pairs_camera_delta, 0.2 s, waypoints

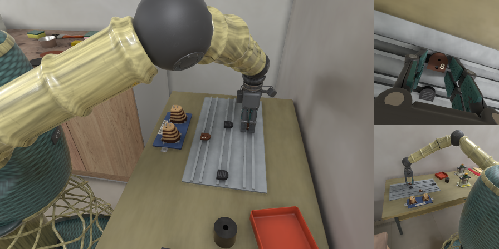R 225 -5 918, 4 80 60, -20 60 -78, 45. Base. Camera 591, -4 -79 -61

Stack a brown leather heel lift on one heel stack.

position x=+0 y=+0 z=+0 rotation rx=+0.0 ry=+0.1 rz=+0.0 grip=-15 | base forward=+0 left=+0 turn_left=+0.0
